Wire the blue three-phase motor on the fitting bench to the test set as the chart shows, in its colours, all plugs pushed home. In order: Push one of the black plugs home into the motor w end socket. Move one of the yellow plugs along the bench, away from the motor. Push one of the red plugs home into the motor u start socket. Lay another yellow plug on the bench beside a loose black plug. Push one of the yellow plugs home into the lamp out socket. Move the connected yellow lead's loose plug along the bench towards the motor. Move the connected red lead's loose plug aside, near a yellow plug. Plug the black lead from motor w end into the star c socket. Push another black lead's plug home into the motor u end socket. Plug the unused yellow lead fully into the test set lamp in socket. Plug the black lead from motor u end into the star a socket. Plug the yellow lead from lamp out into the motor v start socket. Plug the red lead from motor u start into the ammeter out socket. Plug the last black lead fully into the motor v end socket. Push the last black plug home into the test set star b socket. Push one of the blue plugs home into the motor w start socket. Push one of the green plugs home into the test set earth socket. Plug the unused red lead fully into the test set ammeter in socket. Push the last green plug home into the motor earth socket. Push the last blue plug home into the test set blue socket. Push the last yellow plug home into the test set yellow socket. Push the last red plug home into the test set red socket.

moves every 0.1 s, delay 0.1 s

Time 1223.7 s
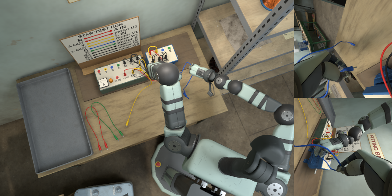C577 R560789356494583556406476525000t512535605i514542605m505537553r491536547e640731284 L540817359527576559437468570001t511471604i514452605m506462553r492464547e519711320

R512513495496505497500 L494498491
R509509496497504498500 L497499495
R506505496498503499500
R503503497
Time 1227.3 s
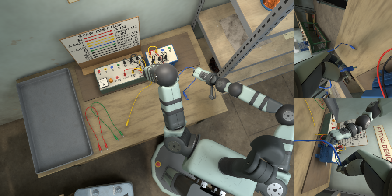C577 R566796353502586550408482535000t512535605i514542605m505537553r491536547e642731283 L537817356527576559437468570001t511471604i514452605m506462553r492464547e517710319

hold
hold
Lt505482493r500499500
hold
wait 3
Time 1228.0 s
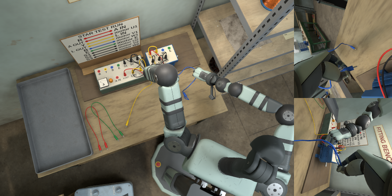C577 R566796353502586550408482535000t512535605i514542605m505537553r491536547e642731283 L537817356527576559437468570002t512471604i514452605m506462553r492464547e517710319

hold
hold
hold
Rt502514495i502488495
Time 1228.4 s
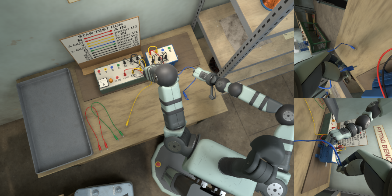C577 R566796353502586550408482535000t512535605i514542605m505537553r491536547e642731283 L537817356527576559437468570002t512471604i514452605m506462553r492464547e517710319

Rt502502498i501499499m500500504r500499503
Rt501489500i498513501m500498506r500498506
Rt501484500i497518501m500500506r500499505
Ri498515500m500500505r500499505
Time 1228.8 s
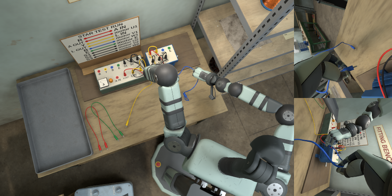C577 R566796353502586550408482535000t512531604i515547606m505536558r492534551e642731283 L537817356527576559437468570002t512471604i514452605m506462553r492464547e517710319

Rm500500502r500499504
Rm500500502
Ri499501500m500500502r500500501 Lt502481493
hold
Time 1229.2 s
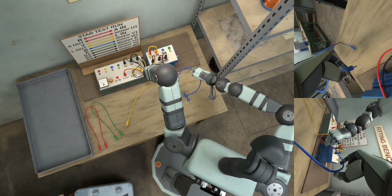C577 R566796353502586550408482535015t513520605i513559605m505536561r492533556e642731283 L537817356527576559437468570002t512471604i514452605m506462553r492464547e517710319

hold
R500500499t500497500i500503500
R498502500t500494500i500506500
R496499500t500497500i500502500
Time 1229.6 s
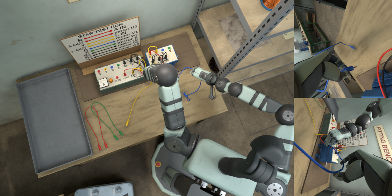C577 R566796354502586550408482535017t513518605i513561605m506536563r492534555e642731283 L537817356527576559437468570001t511471604i514452605m506462553r492464547e517710319

R495492500t500496500i500504500e496502501
R495485500t500494500i500506500
R497481499t500491500i500509500
R500477496t500499500i500501500
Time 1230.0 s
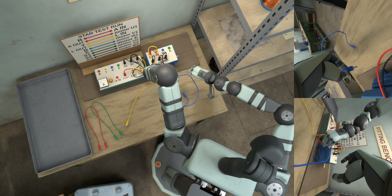C577 R564793354502586550408482535027t512512605i513567606m505537563r492534555e640731283 L537817356527576559437468570001t511471604i514452605m506462553r492464547e517711319

R505476492t500498500i500501500
R506481492
R503491495
hold
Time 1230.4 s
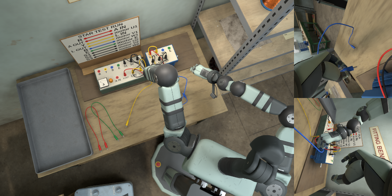C577 R565784352502586550408482535031t512509605i513569606m505537563r492534555e641725281 L537817356527576559437468570001t511471604i514452605m506462553r492464547e517710318

L500499499
hold
hold
hold
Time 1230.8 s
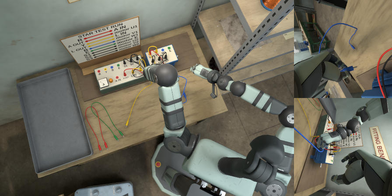C577 R565784353502586550408482535031t512509605i513569606m505537563r492534555e641725281 L537817356527576559437468570001t511471604i514452605m506462553r492464547e517710318

hold
R501499498
R506499495500502500500t500504500i500497500 L501499499500498500500
R514498490498504501500t500505500i500496500 L502498499500494499500
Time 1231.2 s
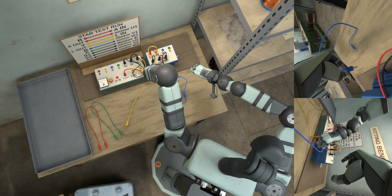C577 R565784352502586550408482535031t512509605i513569606m505537563r492534555e641725281 L537817356527576559436468570001t511471604i514452605m506462553r492464547e517710318

R524497482496506501500t500505500i500495500 L505495500500489499500
R535498475494509501500t500504500i500495500e528492488 L507494500499484499500
R542500471492511501500t500504500i500494500e531493485 L508493501499482498500
R542502472492512501500t500504500e530493483 L508494501500482498500
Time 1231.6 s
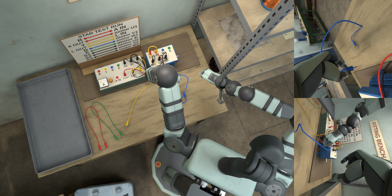C577 R577784344506590543413483547023t513515605i513564606m505537563r492534555e650721277 L538815357517576563424470557001t511471604i514452605m506462553r492464547e518708317

R541503472492512501500t500504499i500495499m500500499e528494482 L507494502499481498500
R541503472492511501500t500501500i500499500m499500500e528495480 L506494502499481498500
R542505472492511501500t500501500e528496478 L507494502499481498500
R542506472492512501500e526497478 L508493502499482498500
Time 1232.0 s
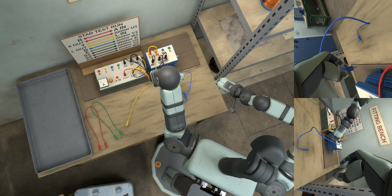C577 R596786332511595531423488563017t513518604i513559605m505536562r492534555e664719268 L541813358501577564410473533001t511471604i514452605m506462553r492464547e519705314

R542506472492512501500e526499477 L508494502499482498500
R541507472492511501500e525502476 L507494502499481498500
R541508472492511501500e524503474 L507494503499481498500
R541510472492512501500e523504473 L507494503500482499500
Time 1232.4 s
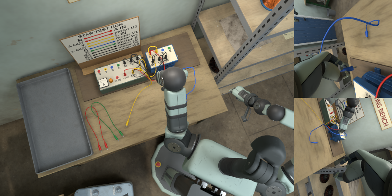C577 R614789319513598517435496576017t513518605i513560606m505536562r492534555e676718257 L544811360485578561403476507001t511471604i514452605m506462553r492464547e523702312

R541510473492512501500e522506473 L508494502500482499500
R541511473491511501500e522508472 L508494502499481498500
R540512473492511501500e520510471 L508494503499481498500
R540514473492511501500e518512471 L507495503500482498500
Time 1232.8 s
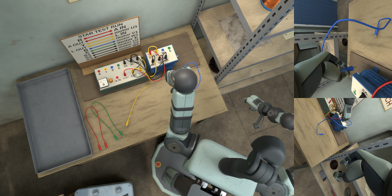C577 R632794307513599502450505586017t513518605i513560606m505536562r492534555e686720244 L546809361470579553405478479001t511471604i514452605m506462553r492464547e533699310

R540515473492511501500e518514470 L507495503501482498500
R539516473492511500500e516515472 L507496503503481498500
R539519474492512500500e514517473 L507496503504481498500
R538521475492512501500 L508496502504481498500
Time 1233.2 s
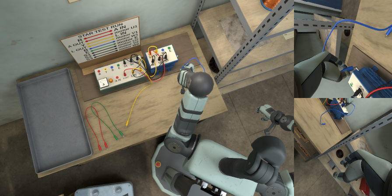C577 R650801295511599488465515593017t513518605i513560606m505536562r492534555e694726230 L549807363458579546414482453001t511471604i514452605m506462553r492464547e546698306

R536523476492511501500 L508497503503481498500
R535526477492511501500 L507497503503481498500
R530528480492511501500 L507497503504482498500e522507493
R524530484493510500500 L506498503504482498500e510505499
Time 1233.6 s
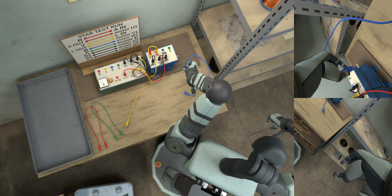C577 R666813284505597475481526595017t513518605i513560606m505536562r492534555e699735219 L552805364449578536430487430001t511471604i514452605m506462553r492464547e563700300

R516528490495508500500 L506498504504481497500e505505503
R508523495496506500500 L506498505504481497500e504506505
R503515498498503500500 L506497505503481498500e503507507
R499506499 L506497504503481498500e508509505
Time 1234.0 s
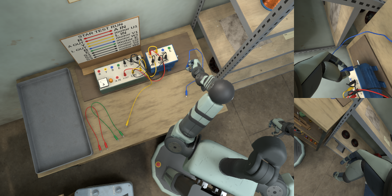C577 R672824280501594467491533594017t513518605i513560606m505536562r492534555e700740217 L556804366443578526452493413001t511471604i514452605m506462553r492464547e566702301

L506498503504483498500e510510504
L505498502504484499500e507510507
L504498502502487499500e504509508
L502499502502490499500e504507505
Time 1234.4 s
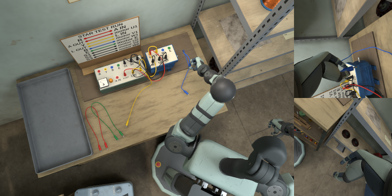C577 R672825280501594467491533594017t513518605i513560606m505536562r492534555e700741218 L559804367440578514476499403001t511471604i514452605m506462553r492464547e568706303

L501500501501494499500
R499499499
hold
hold
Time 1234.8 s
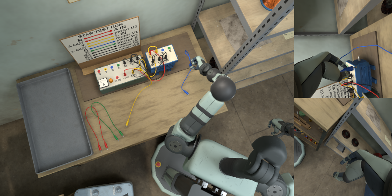C577 R672825280501594467491533594017t513518605i513560606m505536562r492534555e700741218 L560804368440579510483500401001t511471604i514452605m506462553r492464547e569707304

hold
hold
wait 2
R497499501 L497500501
L496500501
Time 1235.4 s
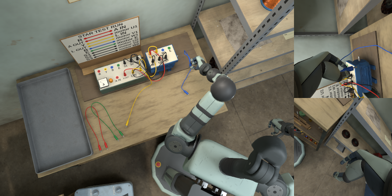C577 R672825280501594467491533594017t513518605i513560606m505536562r492534555e700741218 L560804368439579510483500401001t511471604i514452605m506462553r492464547e569707304

hold
hold
hold
L501498493500497500500
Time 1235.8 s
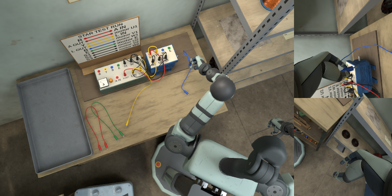C577 R672825280501594467491533594017t513518605i513560606m505536562r492534555e700741218 L559804368439579510483500401001t511471604i514452605m506462553r492464547e569707304

L502497486500494501500
L503496479500491501500e504501497
L503496474500489501500e502500498
L498495472500488501500e501498497
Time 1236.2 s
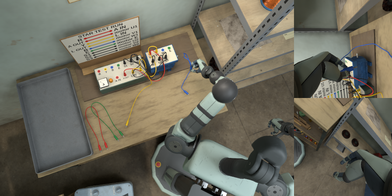C577 R672825280501594467491533594017t513518605i513560606m505536562r492534555e700741218 L561802361438578504493500400001t511471604i514452605m506462553r492464547e570707302

L493494472500488501500e497497500
L486495476500488500500e493497502
L479495481500488501500e493496501
L474495490500488501500
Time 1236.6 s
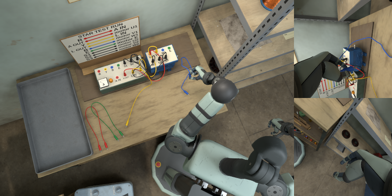C577 R672825280501594467491533594017t513518605i513560606m505536562r492534555e700741218 L557800350437578493511500401001t511471604i514452605m506462553r492464547e569705302

L471495498500488501500
L472497504499489501500
L476498508500490501500
L481498509500492500500
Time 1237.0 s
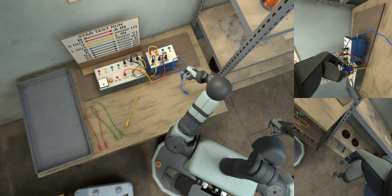C577 R672825280501594467491533594017t513518605i513560606m505536562r492534555e700741218 L545799349438577482528500404001t511471604i514452605m506462553r492464547e564704304

L487498507500495500500e499502503
L493499503
L497499500
hold
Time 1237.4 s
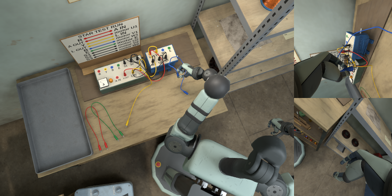C577 R672825280501594467491533594017t513518605i513560606m505536562r492534555e700741218 L541798352440577478535500406001t511471604i514452605m506462553r492464547e563705306

hold
hold
L493497497500498500500
L486494494500497500500
L478491492500495500500
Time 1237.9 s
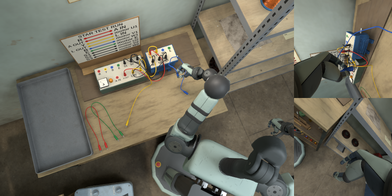C577 R672825280501594467491533594017t513518605i513560606m505536562r492534555e700741218 L540798351440576477536500407001t511471604i514452605m506462553r492464547e562704306

R498499499 L472490491500494500500
L469490492500494500500
L468491495500494500500
L468492497500494500500
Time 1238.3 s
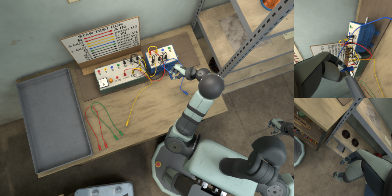C577 R672825280501594467491533594017t513518605i513560606m505536562r492534555e700741218 L529794347442576472543500410001t511471604i514452605m506462553r492464547e555700305

L468492498500494500500
L470493499501494500500
L473494499501495500500
L479496499500496500500
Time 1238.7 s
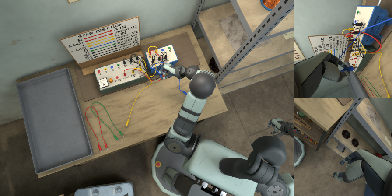C577 R672825280501594467491533594017t513518605i513560606m505536562r492534555e700741218 L516791347445577467551500414001t511471604i514452605m506462553r492464547e547697305

L485497500500497500500
L492498500
hold
hold
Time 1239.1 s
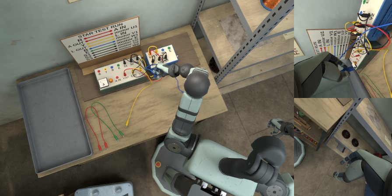C577 R672825280501594467491533594017t513518605i513560606m505536562r492534555e700741218 L510789347446577465555500417001t511471604i514452605m506462553r492464547e543697305

hold
hold
hold
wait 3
L502499505500501501500
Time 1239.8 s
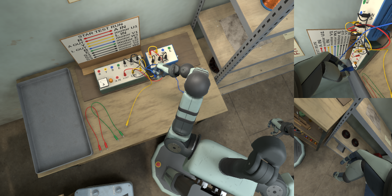C577 R672825280501594467491533594017t513518605i513560606m505536562r492534555e700741218 L510789347446577465555500416001t511471604i514452605m506462553r492464547e543697305

L504498513
L507497523501503501500
L508497529501504502500
L508497531501504503500
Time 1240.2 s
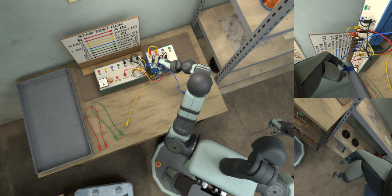C577 R672825280501594467491533594017t513518605i513560606m505536562r492534555e700741218 L512788354444576467552502415001t511471604i514452605m506462553r492464547e546699307

L508497531502504502500
L508498531502504502500
L507498531501504502500
L507499531501504502500
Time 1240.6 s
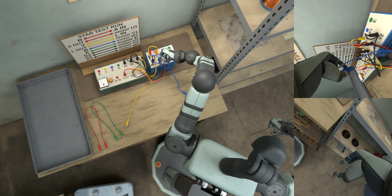C577 R672825280501594467491533594017t513518605i513560606m505536562r492534555e700741218 L516787369439574472547505412001t511471604i514452605m506462553r492464547e551704312

L507499531502504502500
L507499531502504503500
L506499532502504503500
L506501532501504502500
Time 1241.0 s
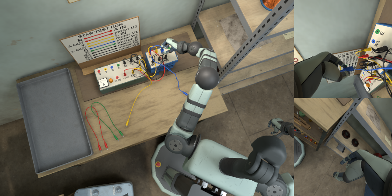C577 R672825280501594467491533594017t513518605i513560606m505536562r492534555e700741218 L519787383435572477542509410001t511471604i514452605m506462553r492464547e556712316

L505503531501504502500
L505508530502504502500
L505514525502504502500
L503522515501504502500
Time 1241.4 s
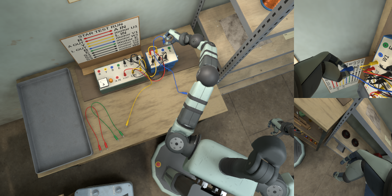C577 R672825280501594467491533594017t513518605i513560606m505536562r492534555e700741218 L522789397431570481537511408001t511471604i514452605m506462553r492464547e560723322

L501529505501504502500
L500531500502504502500
L500527498502503502500
L499521497501503501500
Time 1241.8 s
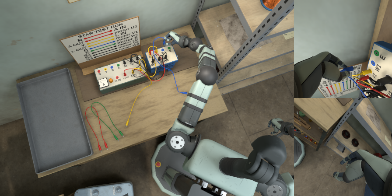C577 R672825280501594467491533594017t513518605i513560606m505536562r492534555e700741218 L523802400428568487531514406001t511471604i514452605m506462553r492464547e562733326

L499515498501502501500
L499507499
L499502499
hold
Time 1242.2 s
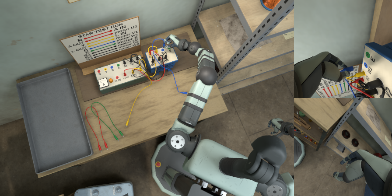C577 R672825280501594467491533594017t513518605i513560606m505536562r492534555e700741218 L523807400427567489529516405001t511471604i514452605m506462553r492464547e563737327

hold
hold
L497505499
L495511499
L496513499
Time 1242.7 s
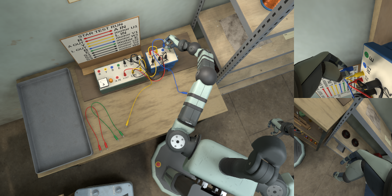C577 R672825280501594467491533594017t513518605i513560606m505536562r492534555e700741218 L523809400427567489529515405001t511471604i514452605m506462553r492464547e563738327

L497511499
L498506499
L499502499
L499500499
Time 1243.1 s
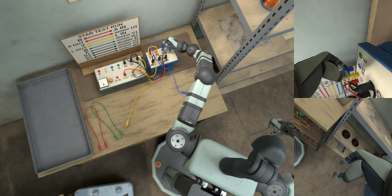C577 R672825280501594467491533594017t513518605i513560606m505536562r492534555e700741218 L522813400427567489529515405001t511471604i514452605m506462553r492464547e562741328

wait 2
L499500499
L499501499
L499502499
L499503499
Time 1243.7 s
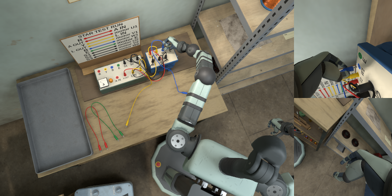C577 R672825280501594467491533594017t513518605i513560606m505536562r492534555e700741218 L522813400427567489529516405001t511471604i514452605m506462553r492464547e562742328

L499503499
L499502499
L499502499
L499502499
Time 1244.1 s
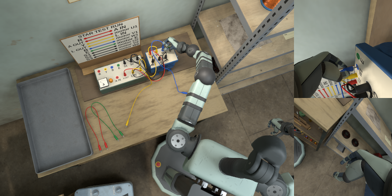C577 R672825280501594467491533594017t513518605i513560606m505536562r492534555e700741218 L522814400427567489529516405001t511471604i514452605m506462553r492464547e562743328

hold
L499501499
hold
L499500499
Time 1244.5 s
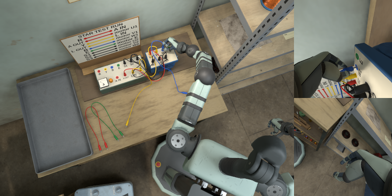C577 R672825280501594467491533594017t513518605i513560606m505536562r492534555e700741218 L522815400427567489529516405001t511471604i514452605m506462553r492464547e562744328

hold
hold
L499501499
L500502499
L499502498
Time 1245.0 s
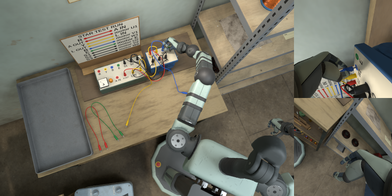C577 R672825280501594467491533594017t513518605i513560606m505536562r492534555e700741218 L522815400427567489529516405001t510471604i514452605m506462553r492464547e563744328

L498503498
L498503499
L499502500
L501502500
